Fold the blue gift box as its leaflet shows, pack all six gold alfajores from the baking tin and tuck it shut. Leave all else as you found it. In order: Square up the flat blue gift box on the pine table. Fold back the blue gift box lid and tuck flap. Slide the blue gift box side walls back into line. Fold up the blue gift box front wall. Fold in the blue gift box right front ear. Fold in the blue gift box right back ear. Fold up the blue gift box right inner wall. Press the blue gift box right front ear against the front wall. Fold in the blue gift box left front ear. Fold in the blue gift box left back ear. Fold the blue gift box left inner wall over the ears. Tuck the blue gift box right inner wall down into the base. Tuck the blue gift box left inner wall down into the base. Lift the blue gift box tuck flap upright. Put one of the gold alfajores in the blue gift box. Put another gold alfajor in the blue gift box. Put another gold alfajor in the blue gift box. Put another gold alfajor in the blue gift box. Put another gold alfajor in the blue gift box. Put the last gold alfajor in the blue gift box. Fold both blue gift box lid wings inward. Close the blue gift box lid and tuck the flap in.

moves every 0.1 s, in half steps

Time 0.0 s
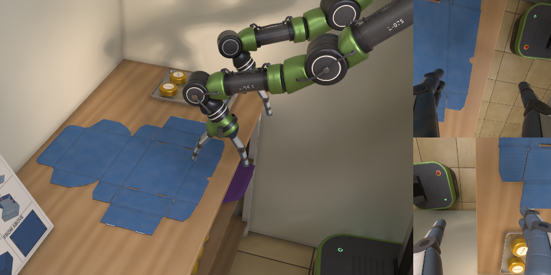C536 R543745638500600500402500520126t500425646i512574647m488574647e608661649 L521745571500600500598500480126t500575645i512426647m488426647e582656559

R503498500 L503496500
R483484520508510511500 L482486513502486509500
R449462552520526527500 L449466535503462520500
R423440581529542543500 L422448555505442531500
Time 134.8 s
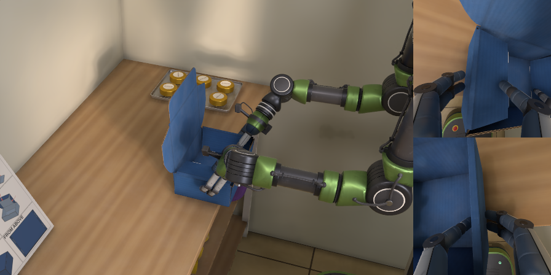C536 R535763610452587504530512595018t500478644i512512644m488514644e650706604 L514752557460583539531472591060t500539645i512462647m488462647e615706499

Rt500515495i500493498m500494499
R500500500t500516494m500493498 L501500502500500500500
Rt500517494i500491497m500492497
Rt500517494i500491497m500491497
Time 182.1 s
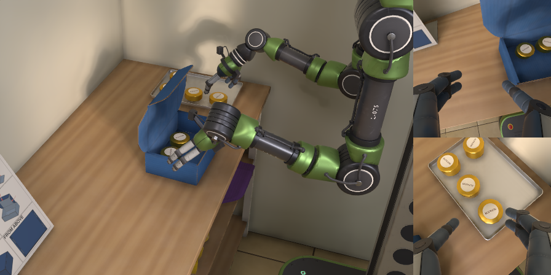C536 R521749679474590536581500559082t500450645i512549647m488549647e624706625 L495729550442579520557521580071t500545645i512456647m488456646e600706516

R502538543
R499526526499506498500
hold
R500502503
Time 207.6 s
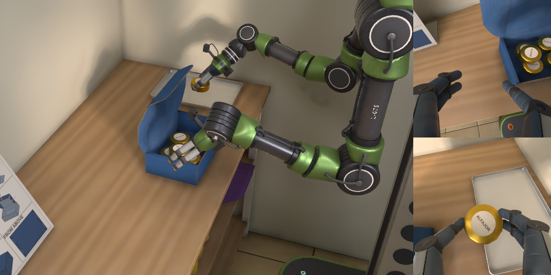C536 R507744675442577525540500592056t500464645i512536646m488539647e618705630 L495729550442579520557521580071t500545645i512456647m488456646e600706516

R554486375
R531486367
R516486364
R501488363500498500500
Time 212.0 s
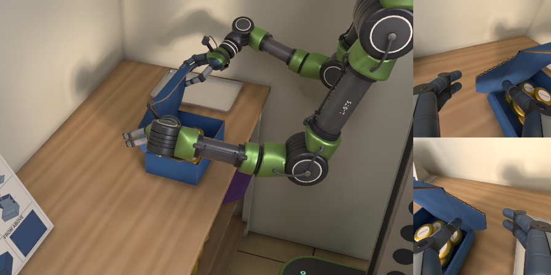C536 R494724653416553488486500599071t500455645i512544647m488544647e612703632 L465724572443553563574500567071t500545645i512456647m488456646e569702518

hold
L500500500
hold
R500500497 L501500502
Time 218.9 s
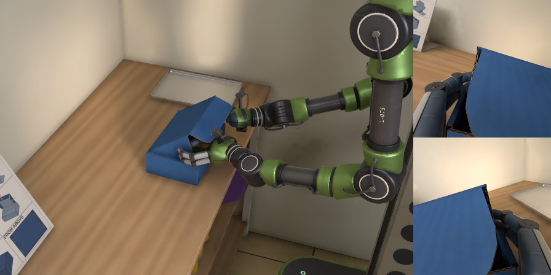C536 R511743626409517539541517589000t500508640i512522646m488526646e649704621 L495743581405517528525482595000t500492641i512478646m488475646e612704507

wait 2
Rt500507495m500492498
Rt500511492i500486496m500489497 Lt500495497i500507499m500505499
Rt500513490i500484495m500487496 L506498498t500499500i500502500m500501500
L509496496t500501500i500499500m500499500
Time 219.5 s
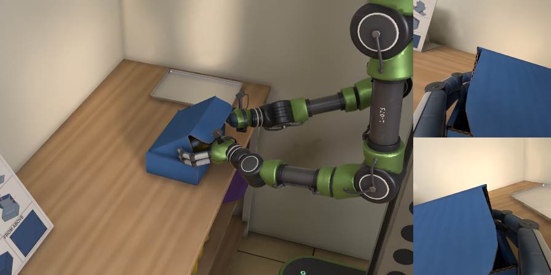C536 R511743626409517539542518589000t500509640i512522646m488525646e649704621 L495743581405517528525482595000t500492641i512478646m488474646e612704507

L519496486t500502500i500498500m500498500
L530496473t500504500i500497500m500497500
L545498457t500508501i500495500m500495500
L557498446497500500500t500525503i500486500m500486500
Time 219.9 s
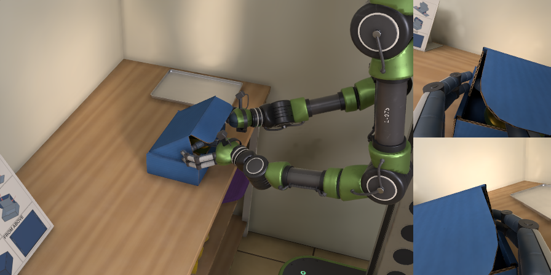C536 R511743626409517539542517589000t500509640i512521646m488525646e649704622 L499743577406517528525482595007t500497641i512474646m488471646e617703505

L567496443491506494500t500540503i500479500m500479500
L574490445480512490500t500547502i500473500m500474500
L577482453468520484500t500532502i500478500m500479500
L576474461459526481500t500519501i500488500m500488500
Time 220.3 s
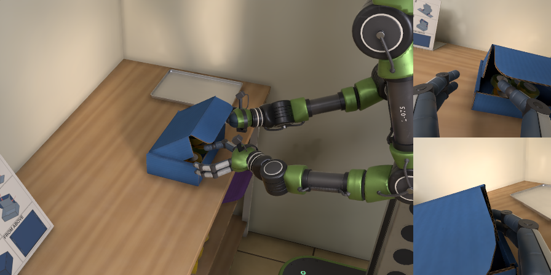C536 R511743626409517539542517589000t500509640i512521646m488525646e649704621 L511741568409525532530490595077t500542645i512449647m488446647e631699501

L564462475449530478500i500498500m500498500
L549448489442534476500i500504500m500504500
L526430508438536474500i500506500m500506500
L505418526437536475500i500506500m500507500
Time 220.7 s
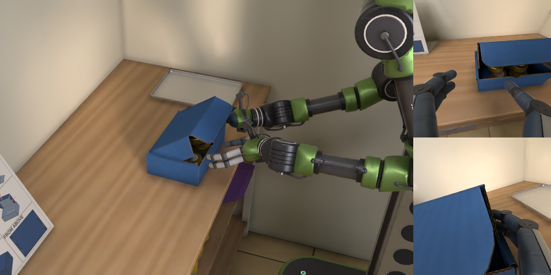C536 R511743626409517539542517589000t500509640i512521646m488525646e649704621 L521734566420547538549513586085t500548646i512448647m488445647e637696502

L490410540436536480500m500507500
L484406546437534485500
L490426537453526490500
L495456524472514496500
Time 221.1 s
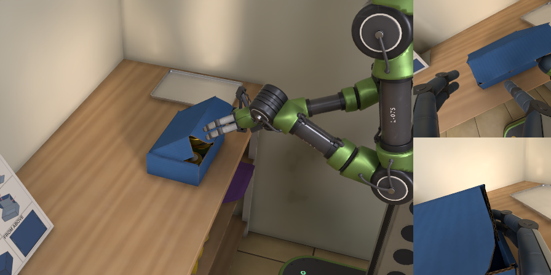C536 R511743626409517539542517589000t500509640i512521646m488525646e649704622 L519720573433567532566535566080t500549646i512452647m488451647e618703505

hold
R502500499 L501494504497502500500
hold
Rt500514490
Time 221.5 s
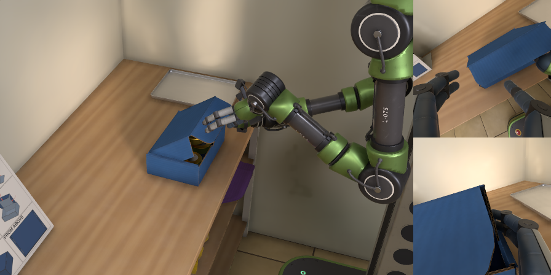C536 R511743626409517539542517589000t500509640i512521646m488525646e649704622 L519718574434569530568537563080t500549646i512452647m488452647e614704506

L494498512498502497500
L476496545487508490500
L460492577477516485500
L448492598470520480500
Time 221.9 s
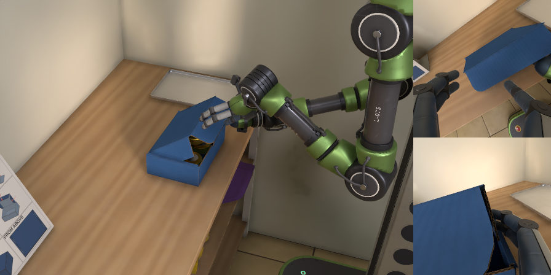C536 R511743626409517539542517589000t500509640i512521646m488525646e649704621 L516717580438573529572538558080t500549646i512452647m488452647e604706512

L450494594470518483500
L460504574478514487500
L473514547484508492500
L482522523
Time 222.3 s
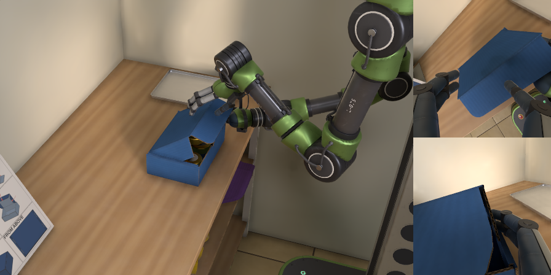C536 R511743626409517539542517589000t500509640i512521646m488526646e649704622 L509718593447582522580539546080t500549646i512452647m488452647e585705526

L489524508
hold
hold
hold
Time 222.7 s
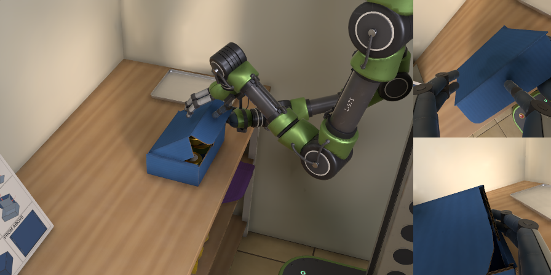C536 R511743626409517539542517589000t500509640i512521646m488526646e649704622 L507721595448583521581539544080t500549646i512452647m488452647e583704527

hold
hold
R503498498t500509494i500492498m500492498
R508496497t500502499i500498500m500499500 Lt500501499
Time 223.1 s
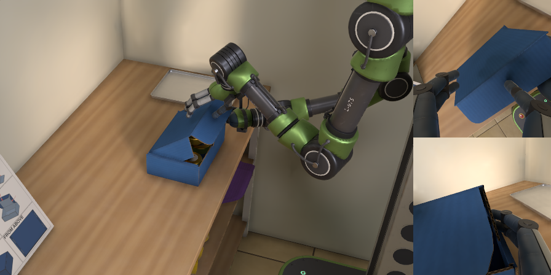C536 R511743626409517539542517589000t500509640i512521646m488526646e649704622 L507721595448583521581539544080t500549646i512452647m488452647e583704527

R520496497t500499500i500501500m500501500
R538496497500498500500t500497500i500502500m500502500
R558496497t500497500i500503500m500503500
R574496500499498498500t500491501i500506500m500506500
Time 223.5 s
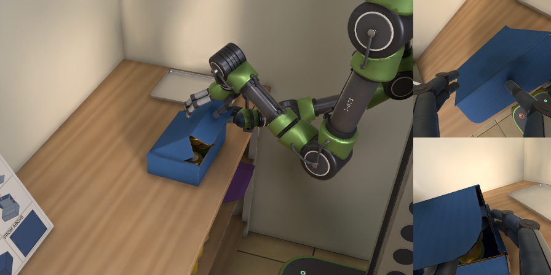C536 R517743625409517538541517590006t500503642i512523646m488528646e654703622 L507721595448583521581539545081t500550645i512452647m488452647e583704527

R574496510498494491500t500480502i500504500m500504500
R567494523500490483500t500478502i500501500m500501500 Lt500499501
R547494533500488473500t500473501i500497500m500497500
R529494539499488466500t500488502i500495500m500495500
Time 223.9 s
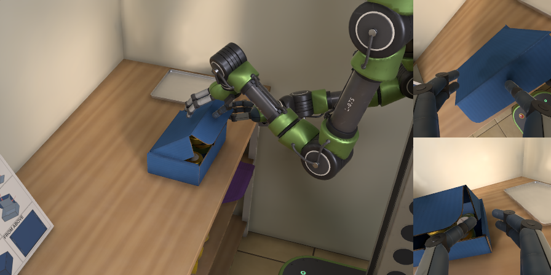C536 R528742629409527532537514592033t500478644i512525646m488530646e665700618 L507721595448583521581539544080t500549646i512452647m488452647e584704527

R518496544499490461500t500497501i500495500m500494500
R510498547497490460500t500503501m500493500 Lt500499500
R492496560493488450500t500503501m500493501
R470492574490486443500
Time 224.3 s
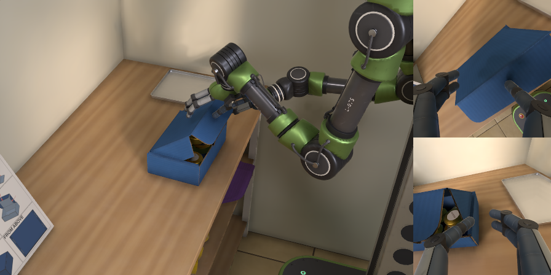C536 R528741637416549524532508594027t500478645i512521646m488523647e662700611 L507721595448583521581539545080t500549646i512452647m488452647e583704527

R443490587485486436500m500497500
R418490591481486434500
R399494582478486439500
R386500572476486443500
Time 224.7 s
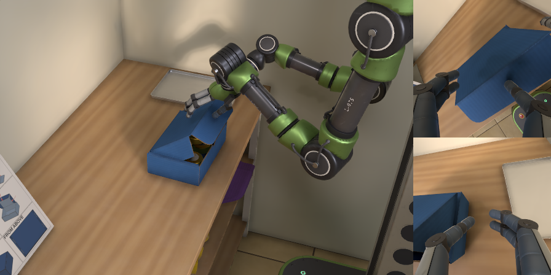C536 R514741651437577511526508596025t500479646i512521646m488520646e634706619 L507721595448583521581539544080t500549646i512452647m488452647e583704527

R379510552474484452500
R373518534473484460500
R377524509476486468500
R385530483480486473500
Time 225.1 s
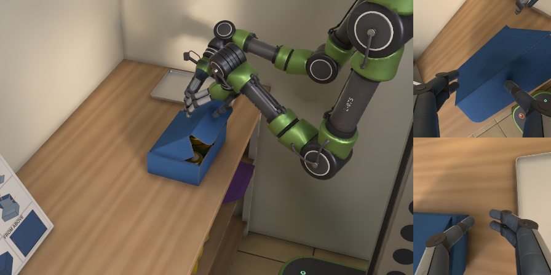C536 R493746656457590494521517596025t500479646i512521646m488521646e601700636 L507721595448583521581539544080t500549646i512452647m488452647e584704527

R402532451485488479500
R414534424490490483500
R430532405493492488500
R442530398498494491500 Lt500500499
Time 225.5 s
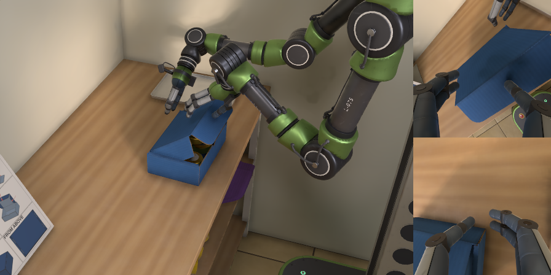C536 R479752644467593485517521596025t500479646i512521646m488520646e582690640 L507721595448583521581539544080t500549646i512452647m488452647e584704527

R459524404499496496500
R470518413500496497500 Lt500501500
R481512424
R486508431
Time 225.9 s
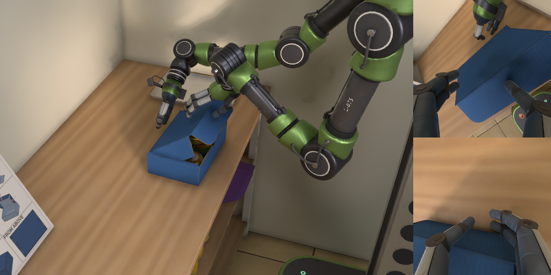C536 R473755629470594485515520597025t500479646i512521646m488520646e575686635 L507721595448583521581539545080t500549645i512452647m488452647e584704526

R491508434
R494506438
R497504455
hold
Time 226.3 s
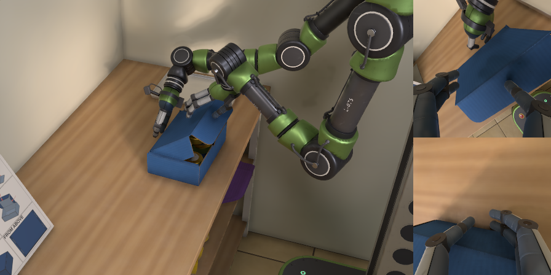C536 R472756620470594485515520597025t500479646i512521646m488520646e574687631 L507721595448583521581539545080t500549645i512452647m488452647e584704526

hold
hold
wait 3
R503496500
hold
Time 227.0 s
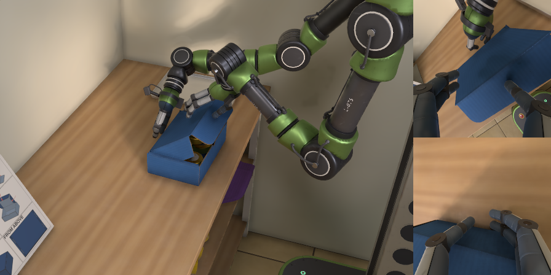C536 R472756620470594485515521597025t500479646i512521646m488521646e574687631 L507721595448583521581539545080t500549645i512452647m488452647e584704526

R503496500 Lt500501500
hold
hold
R508498494500502500500
R516498491
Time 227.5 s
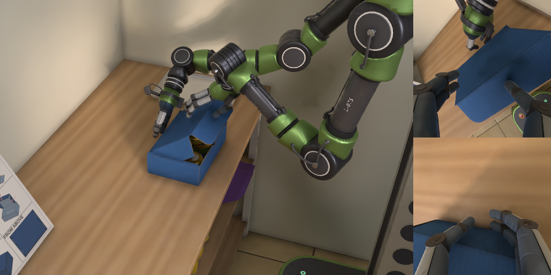C536 R472756619470594485516521597025t500479646i512521646m488520646e575687631 L507721595448583521581539545080t500549645i512452647m488452647e584704526

R520498487500504500500 L503502500500500500500
R520498487 L501506502500500497500
R514498489 L500524503500500493500
L496540505496500488500
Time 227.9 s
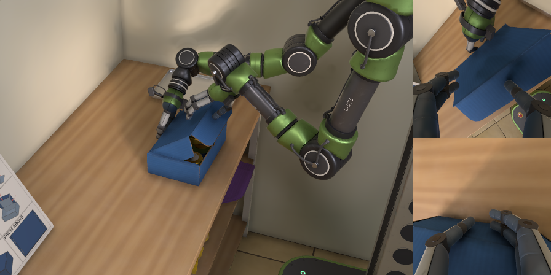C536 R475756618469594485517521596025t500479646i512521646m488521646e579690629 L507724595450584521582537544080t500549645i512452647m488452647e583704527

L493546508492500486500
L487544510486498488500
L486536511481498494500
Rm500499500 L487526512480498500500
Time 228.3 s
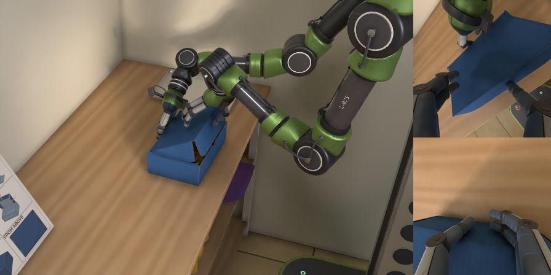C536 R475756618469594485517521596025t500479646i512521646m488521646e579690629 L505731596457589514584535542082t500551645i512452647m488452647e579703530

L492516509486498501500
Lt500497501
Rm500498500
Lt500496501
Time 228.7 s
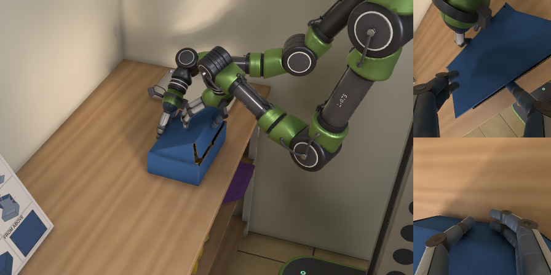C536 R475756618469594485517521596025t500479646i512521646m488521647e579690629 L505732596457590510585536540083t500552645i512452647m488452647e577703532

Lt500495501
hold
Rt500499499 L496506505496496505500t500494501
Rm500498500 L496514508492494506500
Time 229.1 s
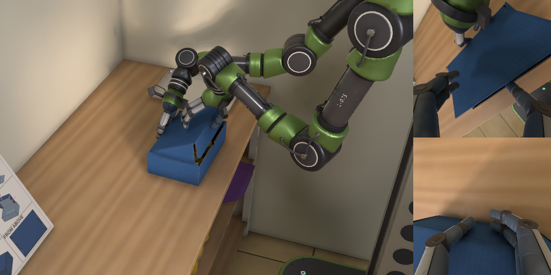C536 R475756618469594485517521596025t500479645i512521646m488521647e579690629 L505733597457590509584537540082t500551646i512452647m488452647e577703532

L499526508489490506500t500494501
Rt500499500 L502534506490486503500
Rt500501500i500499500m500497499 L504536499494484499500
R505500496500502500500t500505499i500497499m500495498 L507532492501484492500
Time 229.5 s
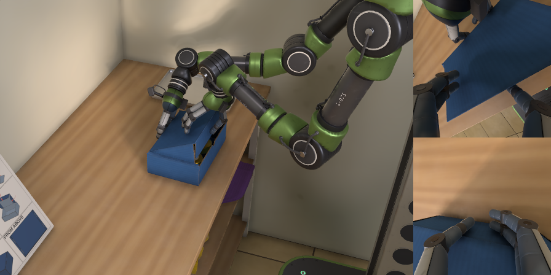C536 R475756618469594485517521596025t500478645i512520646m488520647e579690629 L506738597457590501582538543080t500549646i512452647m488452647e578702533

Rt500506498i500496499 L509528488508486487500t500496500
Rt500505499 L510524487510488483500
Rt500502500m500498500 L509522488509490486500t500498500m500501500
Rt500500501m500500501 L507514492507492490500t500497500i500503500m500506501
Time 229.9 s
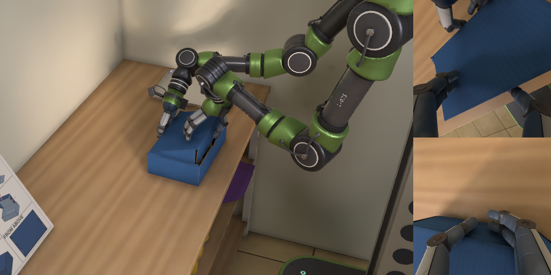C536 R475756618469594485517521596017t500483644i512517645m488517645e579690629 L507742596465594503582530549082t500549646i512452647m488447646e578703532

Rt500498501i500501501 Lt500494500i500504500m500508501
Rm500501501 Li500505500m500509501
Rt500498501i500502501 Lt500492500i500504500m500510501
Rt500498501
Rt500498501m500501500 L504502495t500493500i500501500
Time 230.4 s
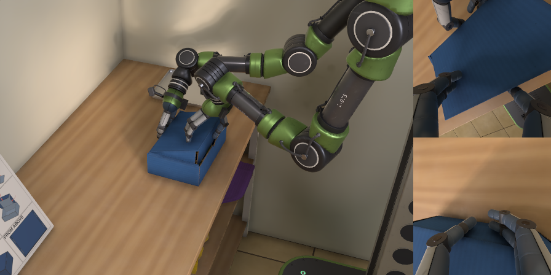C536 R475756618469594485517521596021t500481645i512519646m488519647e579690629 L508742596466594503582529550079t500548646i512457647m488447646e578703532

Rt500498500i500501500 L514506489t500496500i500498500m500508501
L528512484504498495500t500501500i500495500m500505501
L534524482t500504500i500493500m500503501
L529530486m500503500
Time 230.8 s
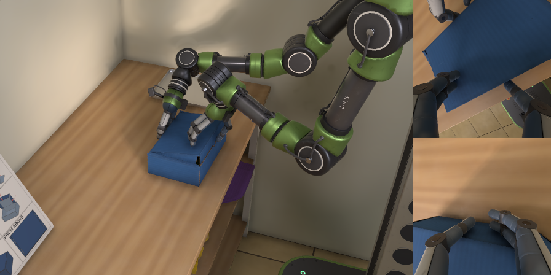C536 R475756617470594485517521596023t500479645i512519646m488520647e579690629 L511745594467594504582527550082t500549646i512452647m488447647e581704530

Rt500499500i500501500 L522534489i500496500
L514530495m500504500
L508526497
L504520499m500505500
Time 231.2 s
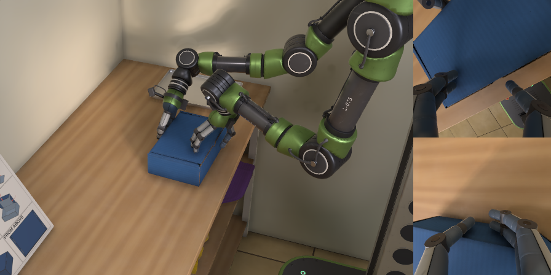C536 R475756617470594485517521596024t500479645i512520646m488520647e579690629 L513750593467594504582526551086t500551646i512450647m488447646e583704527

L503512498
Rm500501500 Lm500506500
hold
L502502499m500506501
Lm500506501
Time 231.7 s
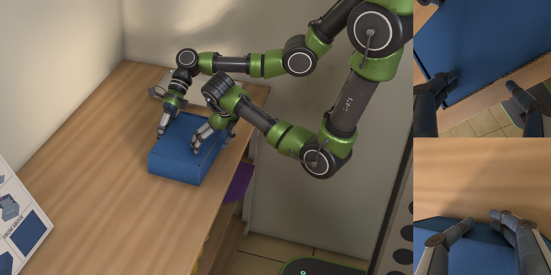C536 R475756617470594485517521596025t500479645i512520646m488521647e579690629 L513751593467594504582526551085t500551646i512450647m488448646e583704527

hold
Lm500506501
R497490512t500493500i500508500m500508499 L504484495502498503500m500506501
R486468542t500484500i500516500m500518499 L507446480505498516500m500507501
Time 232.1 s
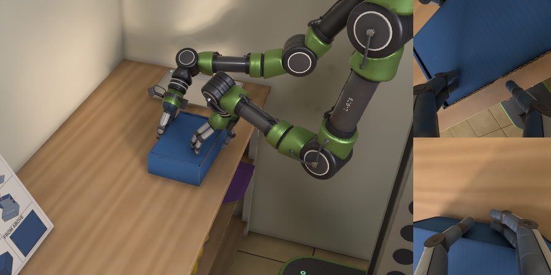C536 R475755618470594485517521596031t500476645i512523646m488524646e579690629 L513750592466594504581527551083t500551646i512450647m488452647e584704527

R486444572t500477500i500523500m500527499 L507412460509496526500m500503500
R507426590502502503500t500478500i500522500m500522500 L504400435513494530500m500497500
R537424594504504505500m500513500 L497408415516488528500
R562430594507506510500 L490422396521484525500
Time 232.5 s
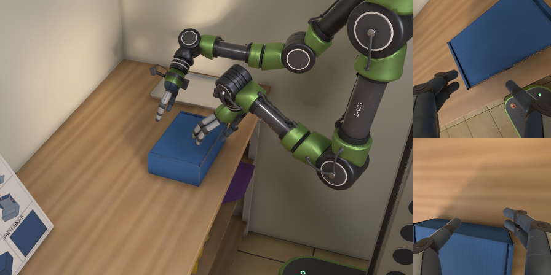C536 R476744633467594487518520596077t500452645i512546647m488547646e580690634 L513734582451587509574535557084t500551646i512450647m488451647e593706519

R581442592511508514500 L485434382523482521500
R592452591513510518500 L480442375524480519500
R600460588515512521500 L477452375523482518500
R603464583518512521500 L474464377521482515500
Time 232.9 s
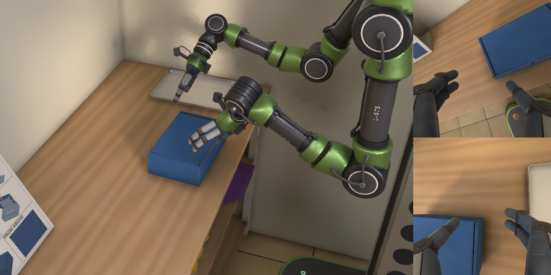C536 R491736649457590496522515596079t500451645i512548646m488548646e596698635 L509724561441579516564533570084t500551646i512450647m488450647e605706513

R607466570520510520500 L472478381517484510500
R608470552520504517500 L469490384516486505500
R613472531522500516500 L471498400514488502500
R616476512525496514500 L481502434
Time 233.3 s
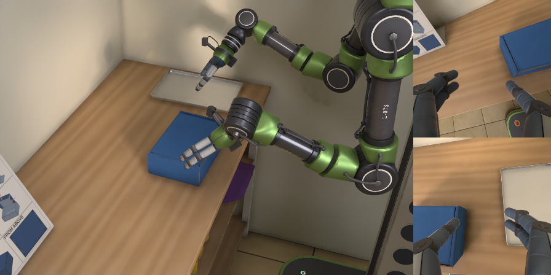C536 R509730658447584508523506597079t500451645i512548646m488548646e614704630 L504723543438576519557528577084t500551646i512450647m488450647e610705515

R619478496527492513500
R620480491526490511500
R606482489522490509500
R568488492515494507500
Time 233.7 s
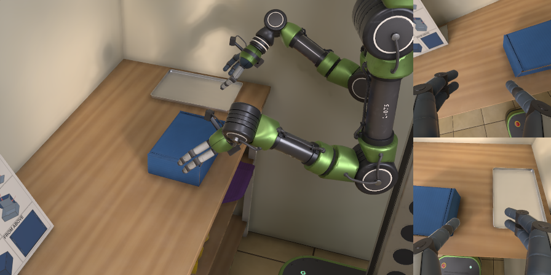C536 R528727657441579516518493598079t500451645i512548646m488548646e632706620 L504723540438576519557527578084t500551646i512450647m488450647e609705516

R532494496
hold
hold
R502500499
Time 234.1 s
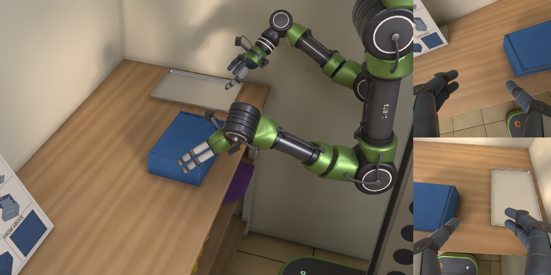C536 R530727657440578518518491598079t500451645i512548646m488548646e635706618 L503723540438576519556527578084t500551646i512450647m488450647e609705516

hold
L503498498
R503500498
R503500498
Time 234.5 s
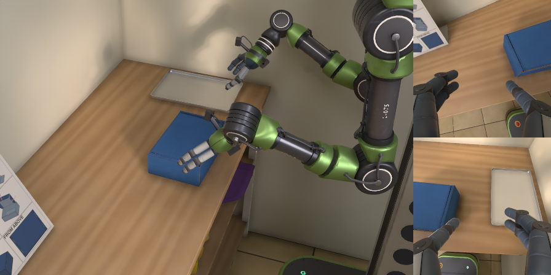C536 R531727657440578518518492598079t500451645i512548646m488548646e636706618 L503723540438576519556527578084t500551646i512450647m488450647e609705516

hold
hold
hold
hold
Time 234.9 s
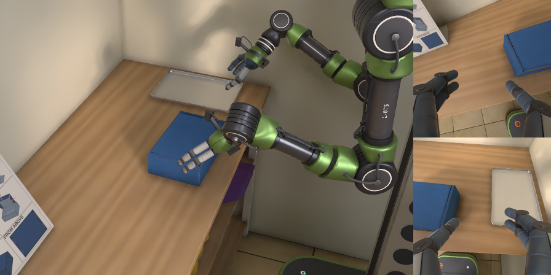C536 R531727657440578518518492598079t500451645i512548646m488548646e636706618 L503723540438576519556527578084t500551646i512450647m488450647e609705516

hold
hold
hold
hold
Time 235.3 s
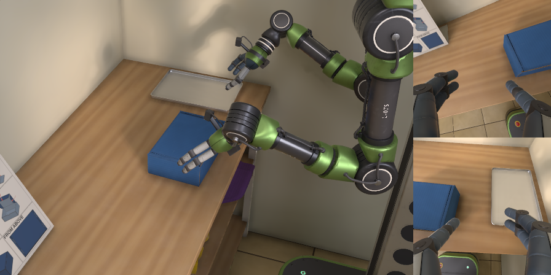C536 R531727657440578518518492598079t500451645i512548646m488548646e636706618 L503723540438576519556527578084t500551646i512450647m488450647e609705516

done
